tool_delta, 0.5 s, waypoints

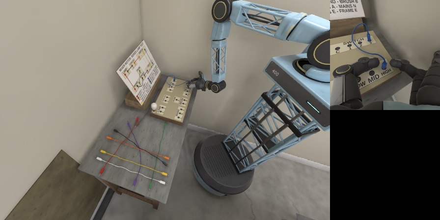R 267 848 977, -58 47 67, 74 -5 67, 25, tips 0 -26 158, 30 125 157, 0 22 160, -30 124 157. Base. Camera 1732, 5 79 61, 100 -6 0

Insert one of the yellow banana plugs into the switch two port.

R509491432500502500499t500502500i500500500m500500500r500500500 B499500500
